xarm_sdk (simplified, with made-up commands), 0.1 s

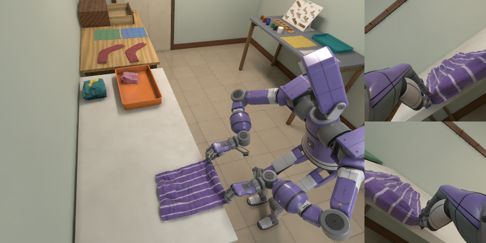R 568 -112 35, 56 0 -83, 83 0 56, 0, tips 14 38 125, 22 48 125, 5 50 125, -13 47 122. L 568 116 34, 56 0 -83, -83 0 -56, 0, tips 13 -37 124, 21 -49 125, 3 -50 125, -12 -47 122. Base. Camera 960 502 1034, -23 -66 -71, -96 28 5
right.set_servo_cartesian([568.4, -112.3, 34.9, 146.0, 0.0, 90.3])
right.set_gripper_position(0)
right.move_thumb(14.5, 37.7, 124.7)
right.move_index(21.7, 48.5, 125.1)
right.move_middle(5.1, 49.8, 125.3)
right.move_ring(-12.7, 46.7, 122.0)
left.set_servo_cartesian([567.7, 116.2, 34.0, -146.3, 0.0, -89.8])
left.set_gripper_position(0)
left.move_thumb(13.1, -37.0, 124.4)
left.move_index(21.3, -48.8, 125.2)
left.move_middle(2.6, -49.6, 125.2)
left.move_ring(-12.2, -47.1, 122.0)
base.move(0.0, 0.0, 0.0)

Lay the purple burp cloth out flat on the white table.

right.set_servo_cartesian([558.2, -113.3, 22.9, 146.0, 0.0, 90.3])
right.move_thumb(19.4, 72.8, 107.6)
right.move_index(18.2, 28.3, 115.0)
right.move_middle(5.0, 39.9, 119.9)
right.move_ring(-12.7, 46.6, 122.0)
left.set_servo_cartesian([557.5, 115.3, 22.0, -146.3, -0.1, -89.8])
left.move_thumb(19.4, -71.6, 106.7)
left.move_index(18.3, -28.2, 114.6)
left.move_middle(4.8, -39.7, 119.7)
left.move_ring(-12.2, -47.9, 121.2)
base.move(0.2, 0.0, 0.0)
